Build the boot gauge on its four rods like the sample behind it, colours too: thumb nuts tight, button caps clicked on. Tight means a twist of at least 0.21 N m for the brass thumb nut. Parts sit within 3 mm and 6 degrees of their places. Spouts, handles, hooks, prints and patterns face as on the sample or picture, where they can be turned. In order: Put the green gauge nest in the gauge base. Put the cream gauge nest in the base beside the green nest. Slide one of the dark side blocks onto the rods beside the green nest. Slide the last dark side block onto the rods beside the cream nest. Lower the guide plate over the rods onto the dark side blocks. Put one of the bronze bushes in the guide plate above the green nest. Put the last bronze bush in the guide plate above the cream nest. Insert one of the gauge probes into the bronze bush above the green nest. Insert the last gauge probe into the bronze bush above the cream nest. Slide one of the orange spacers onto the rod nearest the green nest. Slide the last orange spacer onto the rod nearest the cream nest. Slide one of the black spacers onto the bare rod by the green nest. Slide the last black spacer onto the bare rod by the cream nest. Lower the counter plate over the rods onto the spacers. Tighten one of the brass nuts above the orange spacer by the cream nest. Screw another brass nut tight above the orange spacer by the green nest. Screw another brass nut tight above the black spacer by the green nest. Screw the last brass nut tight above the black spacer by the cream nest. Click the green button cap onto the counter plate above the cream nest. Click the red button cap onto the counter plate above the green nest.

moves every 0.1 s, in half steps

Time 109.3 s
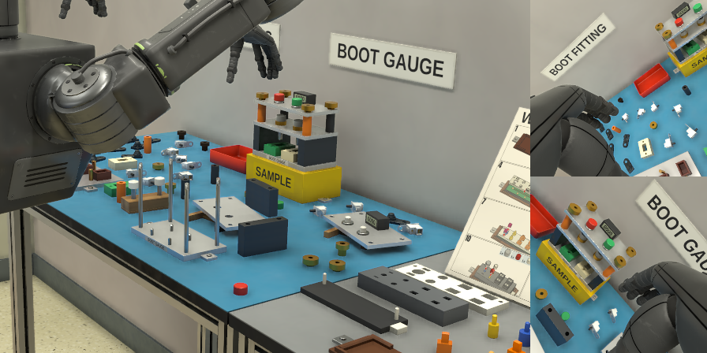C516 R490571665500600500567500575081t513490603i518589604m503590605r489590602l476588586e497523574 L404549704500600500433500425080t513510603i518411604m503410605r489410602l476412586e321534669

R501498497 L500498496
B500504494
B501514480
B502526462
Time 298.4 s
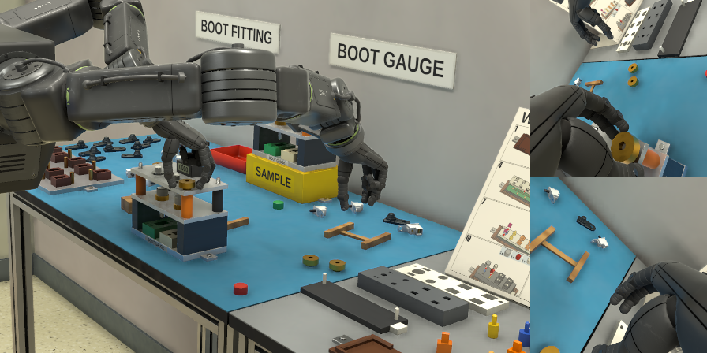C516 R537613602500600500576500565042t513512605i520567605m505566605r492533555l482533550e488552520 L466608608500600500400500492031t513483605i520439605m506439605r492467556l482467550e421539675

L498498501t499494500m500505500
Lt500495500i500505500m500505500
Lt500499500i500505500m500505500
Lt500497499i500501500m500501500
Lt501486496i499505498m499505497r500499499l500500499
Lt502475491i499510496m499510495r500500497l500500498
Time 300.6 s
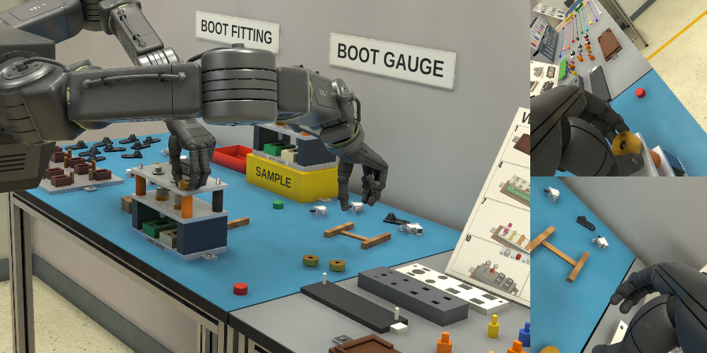C516 R537613602500600500576500565042t513512605i520567605m505566605r492533555l482533550e488552520 L466609609500600499432501574019t517477604i519443605m505446605r491466548l482465543e413541687

L495498499500542500500
L495498499500538500500
hold
Lt491472488i499515495r500499499
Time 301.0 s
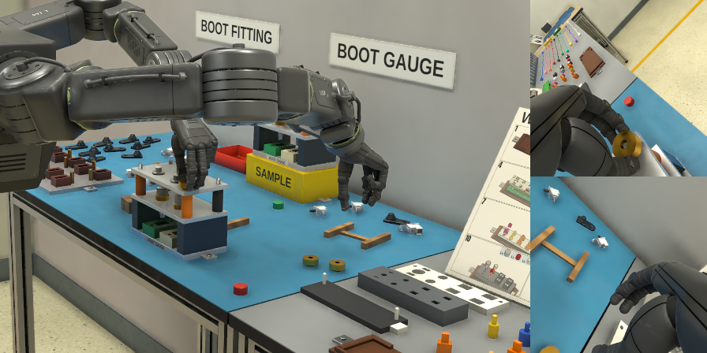C516 R538613602500600500576500565042t513512605i520567605m505566605r492533555l482533550e488552520 L466609609500600499448501585018t508476604i519443605m505446605r492465547l482465543e414546689

Lt500475490
Lt514483493m499509495
L487498501502502499500t514488496i498515495m499511495r500499500
L488496503t511492498i498514496
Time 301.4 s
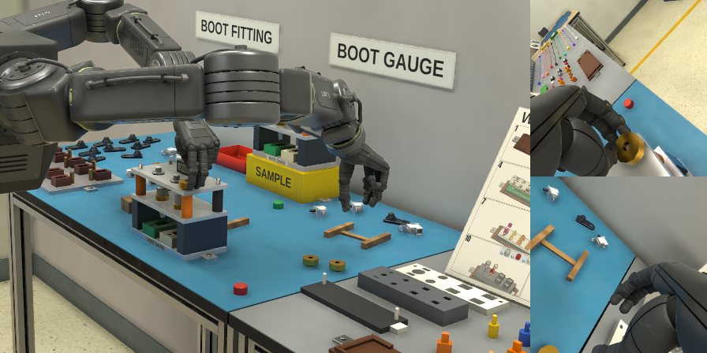C516 R538613601500600500576500565042t513512605i520567605m505566605r492533555l482533550e488552519 L467609608500600499450501586000t502456596i520446605m505450603r492464547l482465543e414547689

L487494501t509498501i499511497m500507497r500500501l500500501
L487488501t506511505i499504499m500499500r500501503l501501505
L487478501t504519507i500499500m500495501r500502507l500501504
L488468503t507520507i499500500m500496501r500501504l501502506
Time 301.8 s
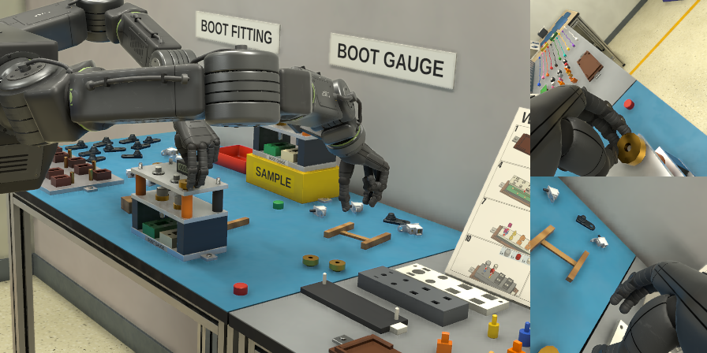C516 R538613601500600500576500565042t513512605i520567605m505566605r492533555l482533550e488552520 L467607608500600499450501587001t501460598i520445605m505448605r492465550l482466546e414546689

L488470503t509526506i500495500m500491501
L494480501t514524503i500489500m500487500r500500502l500501502
Lt506512501i500491500m500490500l500500501
Lt502503500m500496500
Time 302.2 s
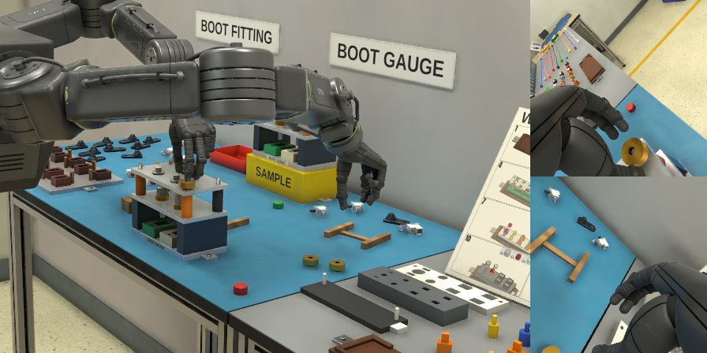C516 R537612602500600500576500565042t513512605i520567605m505566605r492533555l482533550e488552520 L465604608500600500450500587040t514488605i520436605m505435605r492466554l482468550e413545689

L498498501r500500502
hold
hold
hold
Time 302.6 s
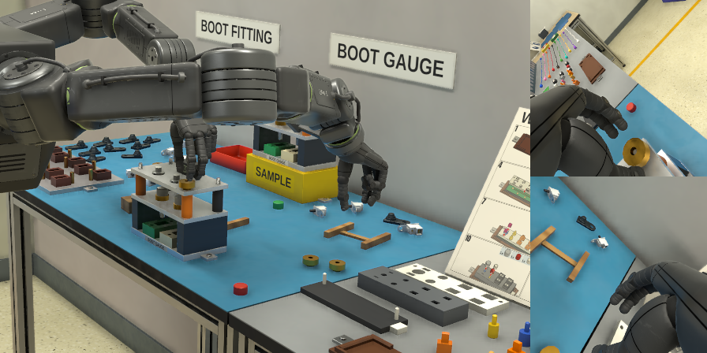C516 R537613602500600500576500565042t513512605i520567605m505566605r492533555l482533550e488552520 L466603608500600500450500587038t513486604i520435605m505435605r492466556l482467550e413545689

hold
L498508501e502500496
L497518499t500497500i500503500m500503500
L497526499t500495500i500505500m500505500
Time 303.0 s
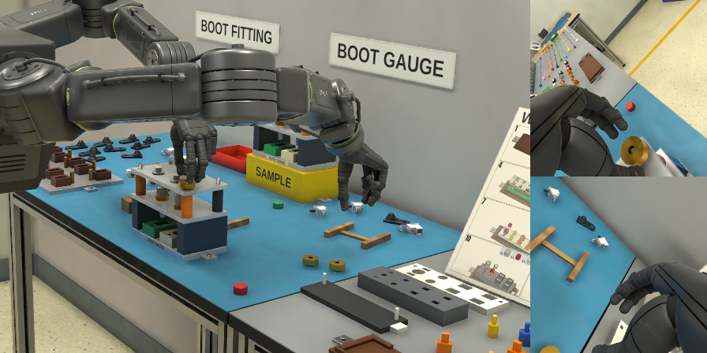C516 R537613602500600500576500565042t513512605i520567605m505566605r492533555l482533550e488552520 L466605608500600500450500587037t513486604i520436605m505436605r492466556l482467550e413545689

L496526500i500505500m500505500
L497518502t500496500i500505500m500505500
Lt499496500i500505500m500505500
L497504499t499496500i500505500m500505500
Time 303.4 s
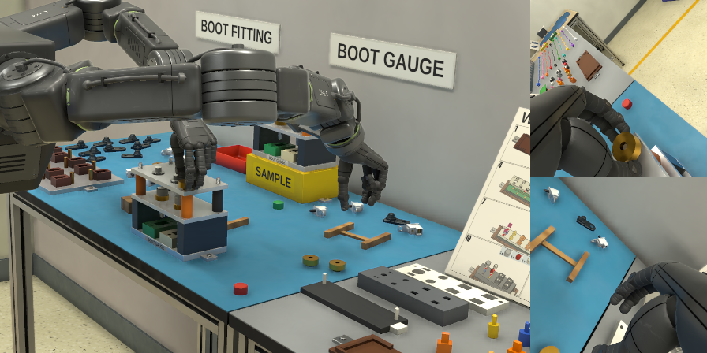C516 R537613602500600500576500565042t513512605i520567605m505566605r492533555l482533550e488552520 L466608608500600500450500587025t513480604i520442606m505443606r492466556l482467550e414546689

Lt500496500i500500499m500501500
Lt500499500i500502500m500501500
L497500502500502500500t501489497i499506498m500506497r500500499l500500499
L497500502500518500500t502478493i499513497m500511495r500500497l500500498
L498500501500536500500t503471489i498516495m499515494
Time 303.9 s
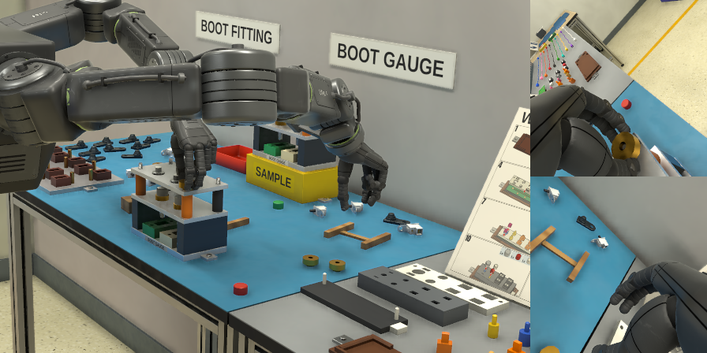C516 R537613602500600500576500565042t513512605i520567605m505566605r492533555l482533550e488552520 L466608608500600500452500588021t512478604i520443605m505444605r492466554l482467549e414547689

L498498501500550500500t503473489l501500498
L496498500500554500500t503473489i497516495r500500498l501499498
L496498500500556500500r500500498
L496498500500554500500t500473489r500500498l500500498e522540482
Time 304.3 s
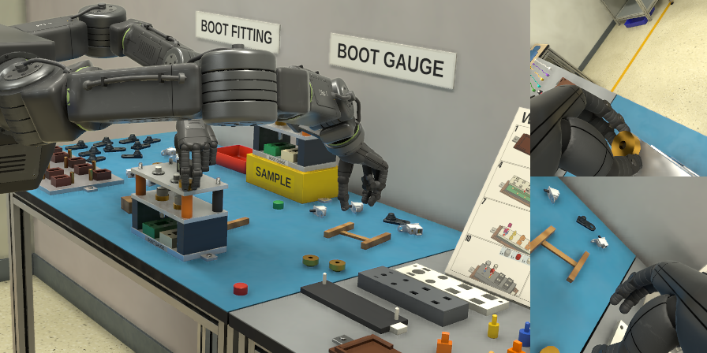C516 R537613602500600500576500565042t513512605i520567605m505566605r492533555l482533550e488552520 L466608608500600500479500598019t516476604i519443605m503446605r492466552l483467547e416556688

L496498500500540500500
Lt496474489i499518494r500500498l500500498
hold
Lt493474489r500500498l500499498
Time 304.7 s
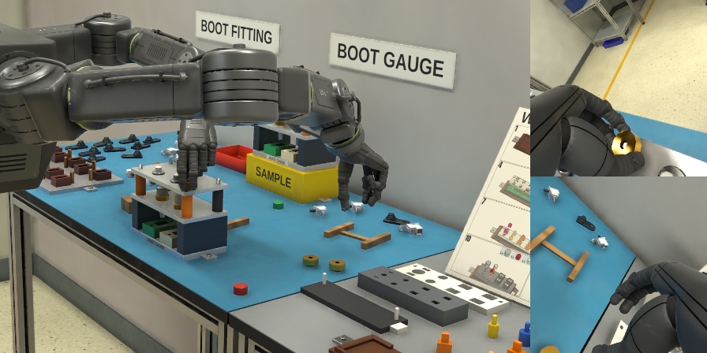C516 R537613602500600500576500565042t513512605i520567605m505566605r492533555l482533550e488552520 L466608608499600500496500600018t519476604i520443606m503447605r492466550l482467545e418559687

hold
Lt492474489i497517494r499499498
L496498500500514500500t493469485i497520493m501514493l500499499
L496498500500536500500t493467484i497521492m501515493
L497498499500556500500r500499499
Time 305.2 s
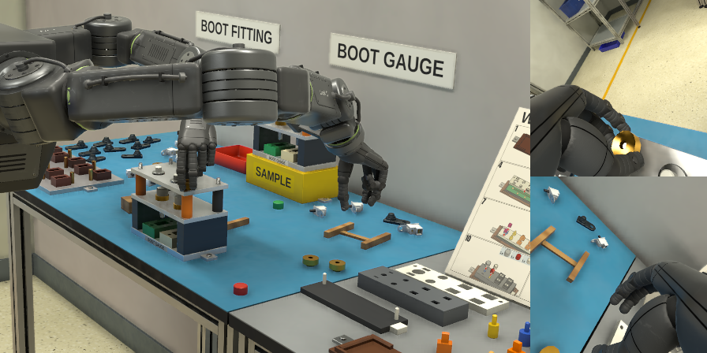C516 R537613602500600500576500565042t513512605i520567605m505566605r492533555l482533550e488552520 L466608608499600500499500600018t518476604i520443606m503447605r491465547l482465543e419561686

L497500499500568500500t492467484e531516458
L499498498499572498500r500499500e537496448
L498498497499572498500t489468484m503516492r500499500e536478444
L498498497501574497500e537464437
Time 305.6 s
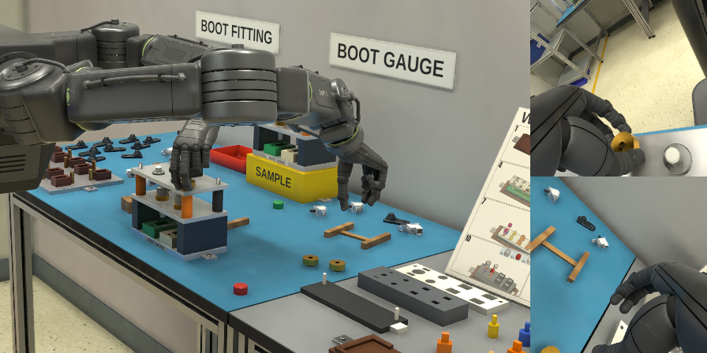C516 R537613602500600500576500565042t513512605i520567605m505566605r492533555l482533550e488552520 L466609608499600499540501592016t521474604i520445605m502446605r491464547l482465543e424561679

L502500496502574499500e534442427
L504500495502560499500e527430428
L509498495502538499500t497469483i497514494m500517491
hold
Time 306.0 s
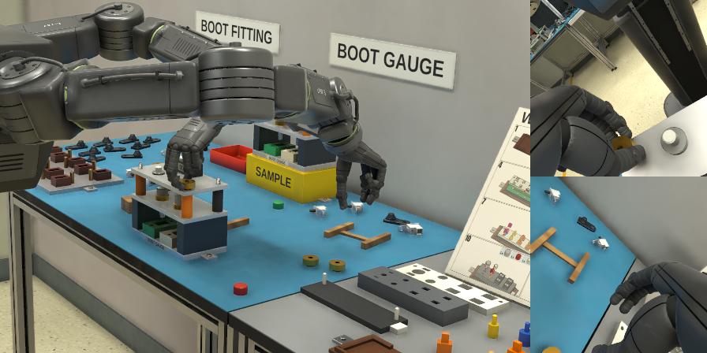C516 R537612602500600500576500565042t513512605i520567605m505566605r492533555l482533550e488552520 L465609608499600500567501574012t523472603i520449604m504446605r492464547l482465543e428552669

Lt493472485i498515494m500517491
L508498498t491476487m500516492
hold
R497500499 Lt494478489i497514494
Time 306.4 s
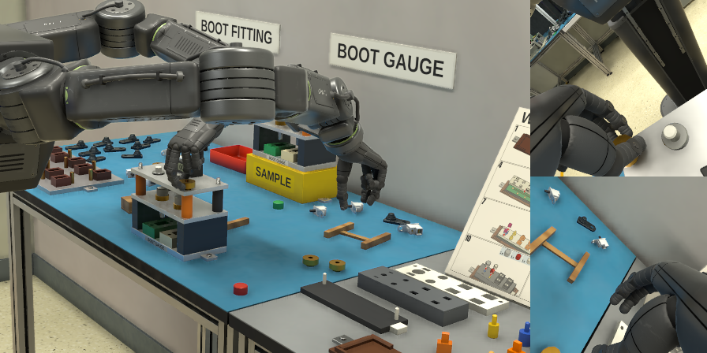C516 R537612602500600500576500565042t513512605i520567605m505566605r492533555l482533550e488552520 L465609608499600500571501570006t528466600i521448604m504447604r492464547l482465543e429551668

R487498501 L504494500t492485494i497510496m500512495r500500501l500500501
R473504505 L502490503t489503503i499502500m501503499r500500503l500501502
R450528509 L503478505t489519507i500496501m501496501r500502506l501502506e494478501
R431558513 L503468505t488521508i500496501r500501504l500501504e494464494
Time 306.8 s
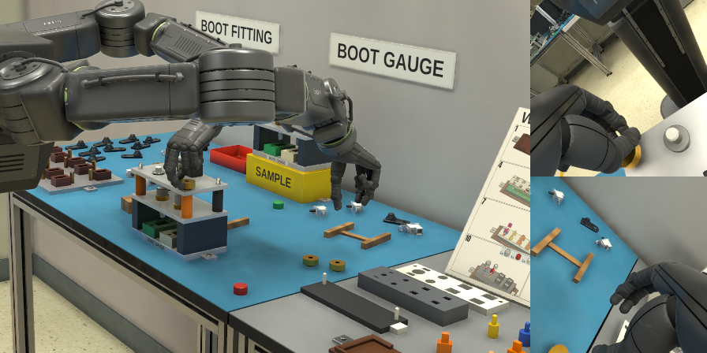C516 R533614602500600500576500565042t513512605i520567605m505566605r492533555l482533550e487552519 L465608608499600500571501570000t528460599i520447605m505446605r492465550l482466545e429550668

R422582513 L505468504t485529506i500490500m501492500e495464491
R424592512 L503480501t483532503i499488500m500489500r500500502l500500501e496476493
R441582509 L498490501t491513500i499492500m500492500l500500501e498488497
R458562508 Lt497502499l500500501
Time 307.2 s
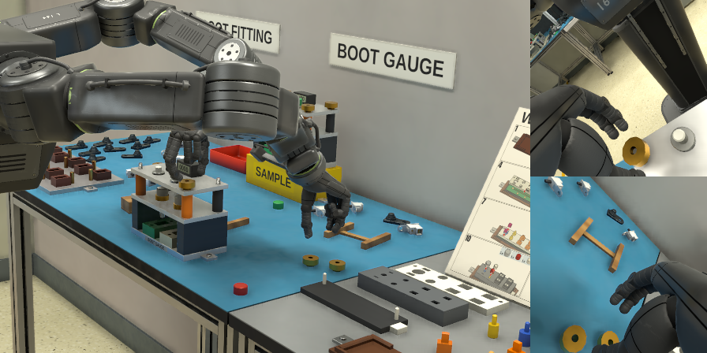C516 R523626604500600500576500565042t513512605i520567605m505566605r492533555l482533550e489557520 L466604608500600500571500570040t513489605i520437605m506437605r492465553l482467548e428545667

R477534504 Lt501495500r500500501l500500501
R489516502
Ll501500501
L496496500r500501501
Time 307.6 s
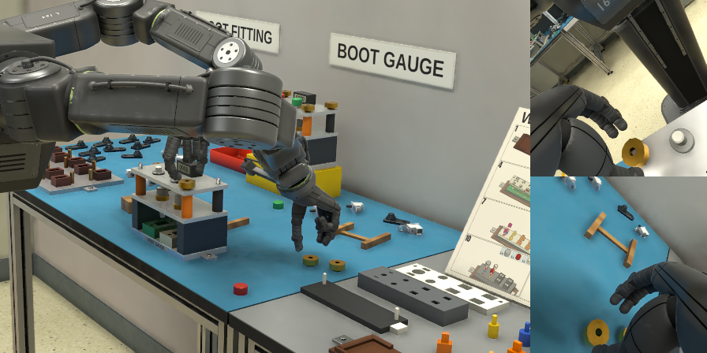C516 R519632605500600500576500565042t513512605i520567605m505566605r492533555l482533550e489559521 L466604608500600500571500571038t512487604i519435605m505435605r492465554l482467549e428545667

L495480503e495484499
L489464513499496498500e486462504
L470464543499484498500
L448474577500466500500t500502500i500498500m500498500
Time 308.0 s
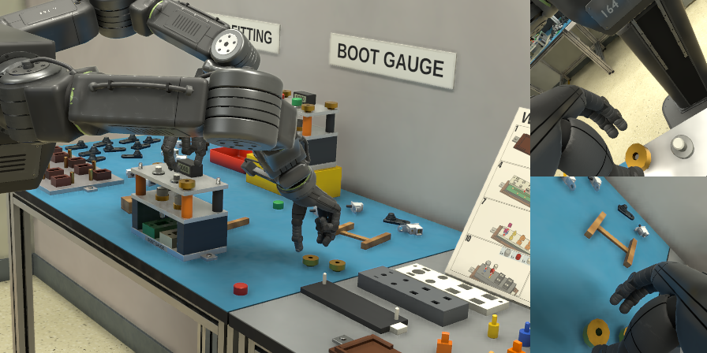C516 R519632605500600500576500565042t513512605i520567605m505566605r492533555l482533550e489559521 L465600609500600500570500571038t512486604i519435605m505435605r492466555l482467550e425540669

L430490606498448501500e406488632
L424498624498432501500
L423506629498422501500
L424508631501416502500e345514626
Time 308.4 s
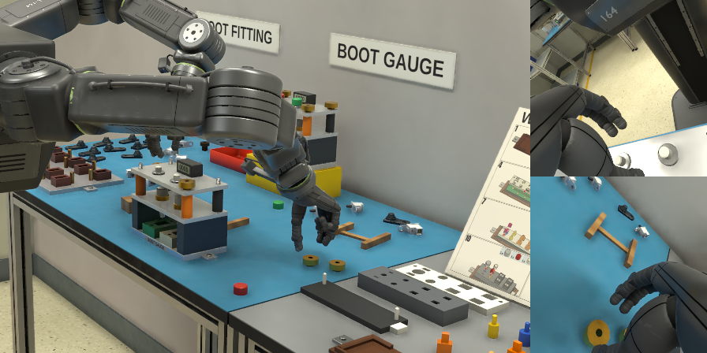C516 R519632605500600500576500565042t513512605i520567605m505566605r492533555l482533550e489559521 L453599629500600500541500591042t512488604i519434605m505433605r492466555l482467550e407538691

L427510629501414502500e337516605
L433512627501414502500e334516584
L439514629500414500500e337518561
L446516629500414500500e336530548
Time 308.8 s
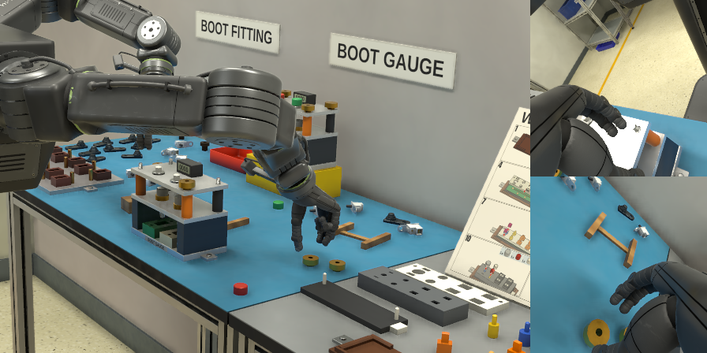C516 R519632605500600500576500565042t513512605i520567605m505566605r492533555l482533550e489559521 L442601651500600500492500600042t512488604i519434605m505433605r492466555l482467550e379540707

L452516631500412500500
L459518631500412500500
L463520631501412502500e371552509
L470520631501414502500e384552501
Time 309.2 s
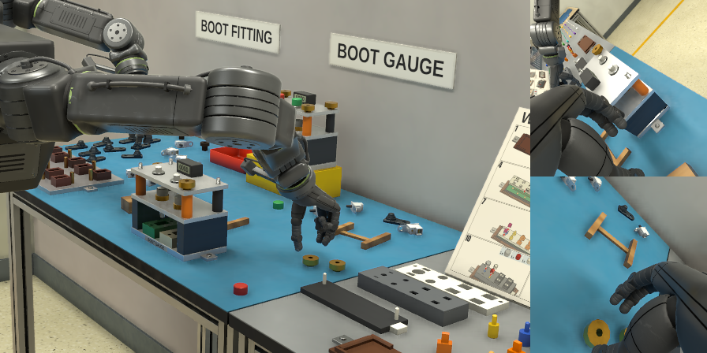C516 R519632605500600500576500565042t513512605i520567605m505566605r492533555l482533550e489559521 L435604672501600499444501583042t512488604i519434605m505433605r492466555l482467550e354547712

L474522634501414502500e402558495
L481524637501412502500
L486526638503412501500
L492528640503412501500
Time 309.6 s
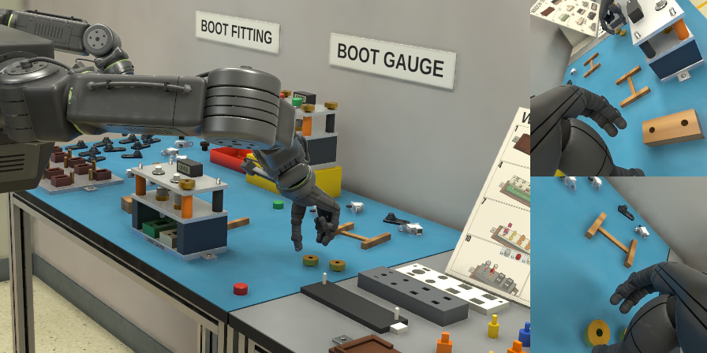C516 R519632605500600500576500565042t513512605i520567605m505566605r492533555l482533550e489559521 L432608695500600499411501546042t512488604i519434605m505433605r492466555l482467550e339556711

L497530641503412501500
L501532643503412501500
L506534645503414501500
L509538646503416501500
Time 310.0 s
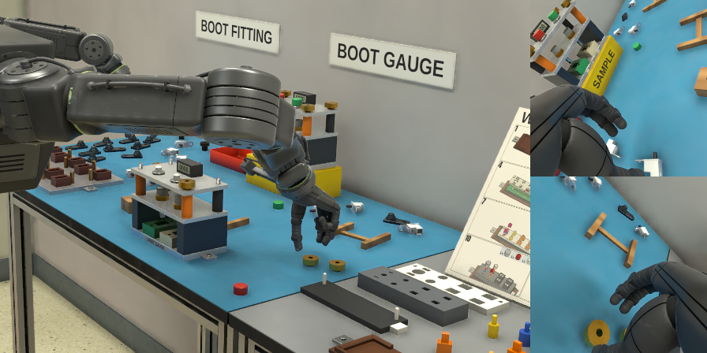C516 R519632605500600500576500565042t513512605i520567605m505566605r492533555l482533550e489559521 L432613715500600499400500504042t512488604i519434605m505433605r492466555l482467550e335559710

L515544644503418501500e543508514
L518550640503424501500e559508517
L522560631503434501500e570508517
L522566617504448500500e576508515
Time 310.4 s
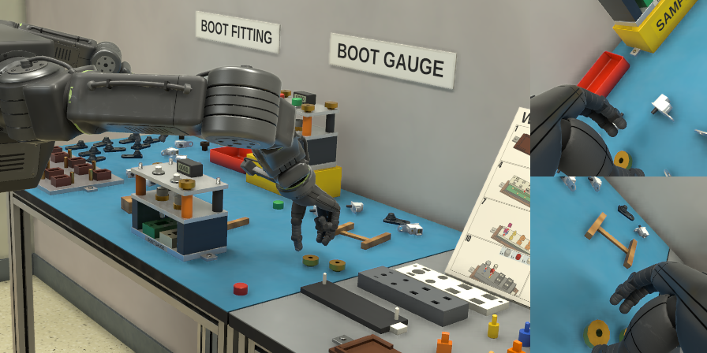C516 R519632605500600500576500565042t513512605i520567605m505566605r492533555l482533550e489559521 L434622741500600498410499456042t512488604i519434605m505433605r492466555l482467550e343560712

L517566585504466500500e567510512
L511556554504482500500
R499498498 L506536526
L502518511
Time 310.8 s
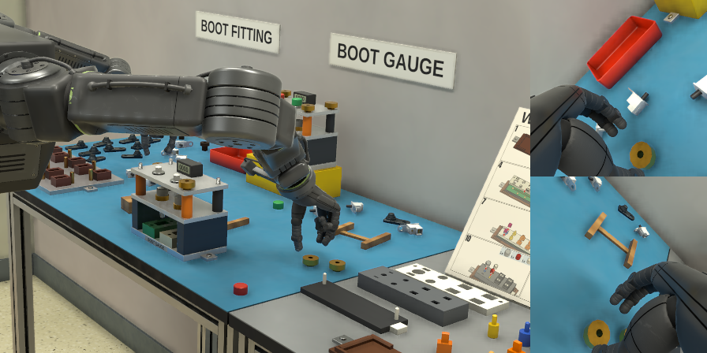C516 R519632605500600500576500565042t513512605i520567605m505566605r492533555l482533550e489559521 L437632753500600499418500442042t512488604i519434605m505433605r492466555l482467550e351562714

hold
hold
hold
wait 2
L501498497
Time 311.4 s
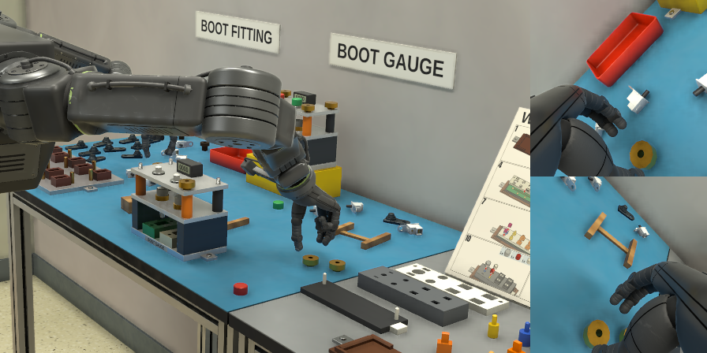C516 R519632605500600500576500565042t513512605i520567605m505566605r492533555l482533550e489559521 L437632753500600500418500442042t512488604i519434605m505433605r492466555l482467550e352562714

R501500497 L502498496
hold
hold
hold
hold
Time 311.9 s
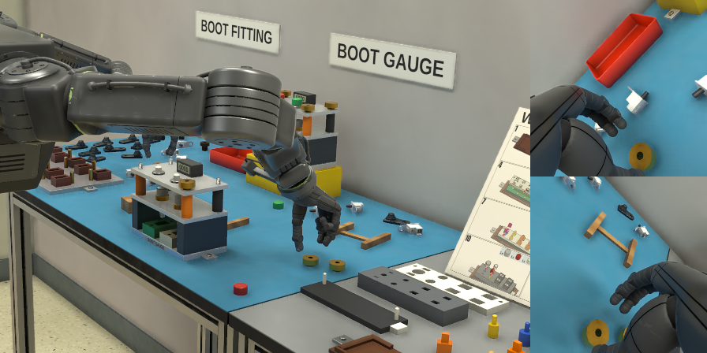C516 R520632605500600500576500565042t513512605i520567605m505566605r492533555l482533550e489559521 L437632753500600500418500442042t512488604i519434605m505433605r492466555l482467550e352562714

R498510497500502500500
R498522497
R498532497
R499534498t500503500i500497500m500498500
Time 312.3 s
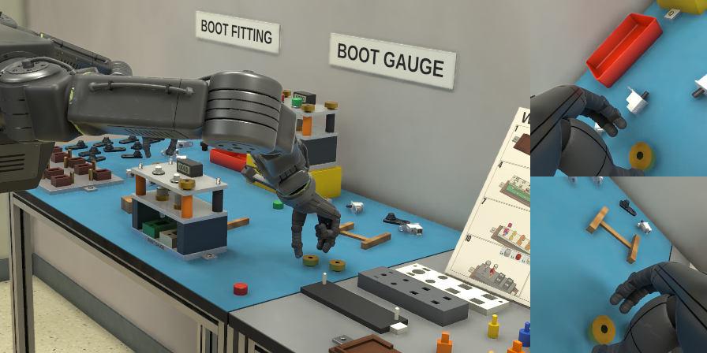C516 R520636605500600500577500564042t513512605i520567605m505566605r492533555l482533550e489561521 L437632753500600500418500442042t512488604i519434605m505433605r492466555l482467550e352562714

R499530498t500505500i500495500m500495500
R499520498t500505500i500495500
R499512498t500505500i500495500m500495500
Rt500505500i500495500m500495500
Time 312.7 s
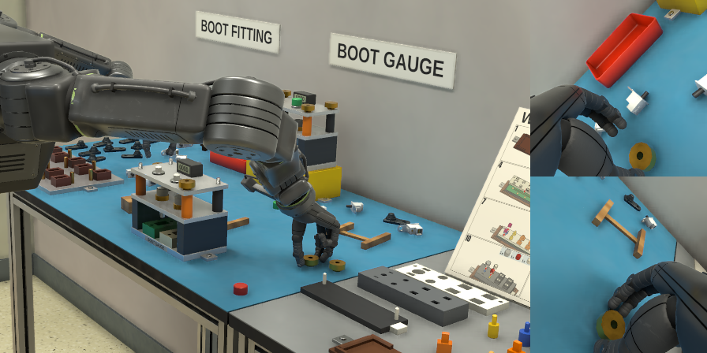C516 R520640605500600500577500564031t513518605i520561605m505560605r492533555l482533550e490563522 L437632753500600500418500442042t512488604i519434605m505433605r492466555l482467550e352562714

Rt500504500i500495500
Rt500505500i500494500m500495500
Rt499500500i500494500m500495500
Ri499496500m500501500
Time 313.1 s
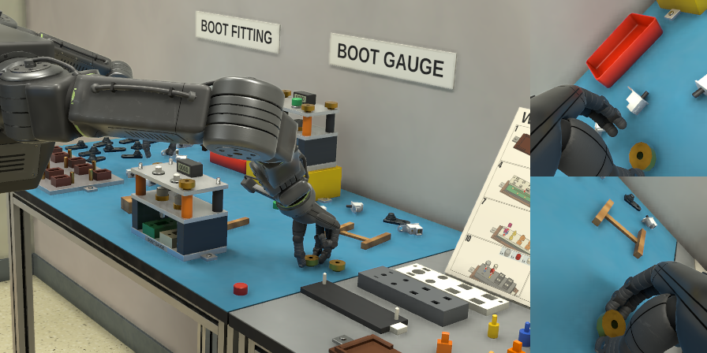C516 R520640605500600500577500564024t513519605i521555606m505556605r492533555l482533550e490563522 L437632753500600500418500442042t512488604i519434605m505433605r492466555l482467550e352562714

Rt500508498i499497499m500498499l500500499
Rt502517496i499496498m500496498r500500498l501500498
R499496498
R497490499i499494498m499494498r500500497l501500498
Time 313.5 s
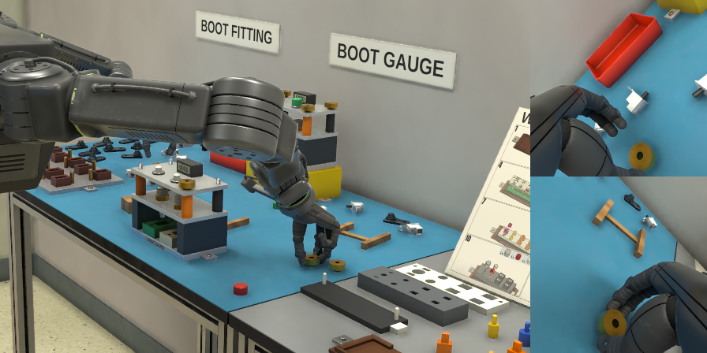C516 R520640605500600500577500564022t513522604i520556605m506557605r492533554l483533548e490563522 L437632753500600500418500442042t512488604i519434605m505433605r492466555l482467550e352562714

R497478499i499492498m499493498l501500498e499484498
R494462506r500500498
R482442525500496500500r500500498l500500498
R467426550500492500500t501514496r500500498l500500498
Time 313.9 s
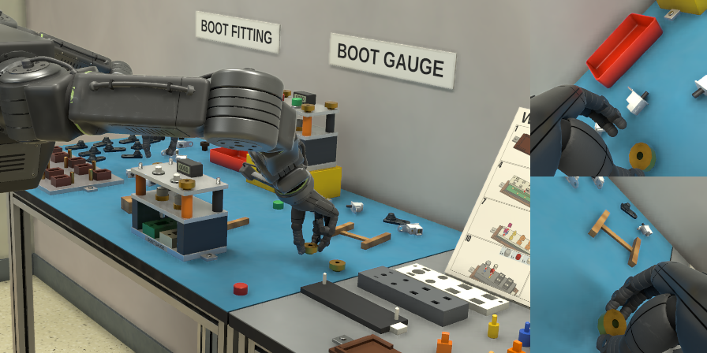C516 R518633607500600500576500565021t513522604i521555605m505556605r492533551l483533546e490560522 L437632753500600500418500442042t512488604i519434605m505433605r492466555l482467550e352562714

R448416577500484500500r500500498l500500498
R435412594500476500500t502516495i498491497m500492497r500500498e514454566
R418414602500470500500t502518495i498490497m500491497l500501499e511446575
R409416602500466500500r499501498l500501499e508446577
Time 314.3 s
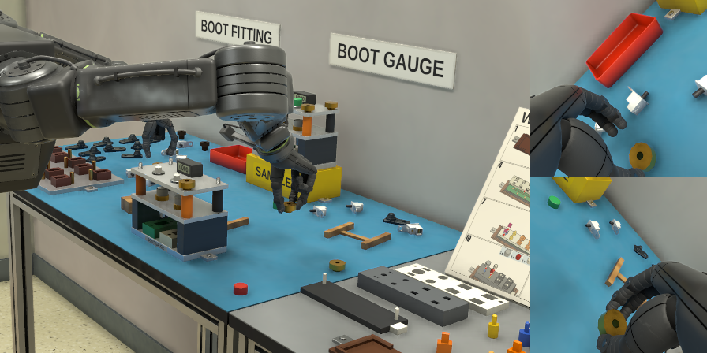C516 R508619622500600500567500574021t513522604i520555605m505556605r492533549l483533544e492553531 L437632753500600500418500442042t512488604i519434605m505433605r492466555l482467550e353562714

R398420595501462502500e503452577
R388424587501460502500l500501499e499452573 L498496497
R376428573501458502500
R368434559500456500500
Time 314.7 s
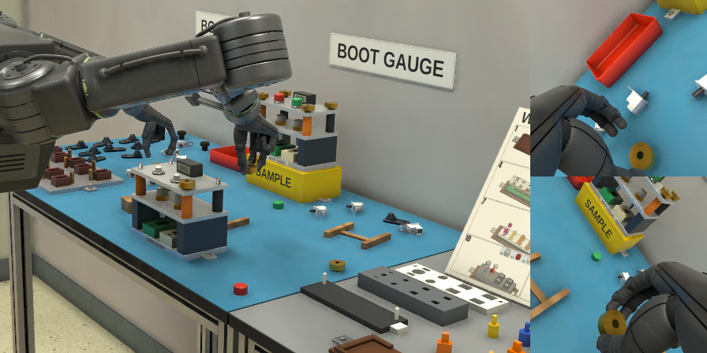C516 R489607637500600500548500588021t513522604i520555605m505556605r492534548l482534543e492544543 L437632753500600500418500442042t512488604i519434605m505433605r492466555l482467550e352562714

R359440544500456500500r500501499l500501499
R352446529501456502500e487462549
R347456511501458502500e486462543
R345468496501460502500e485466541
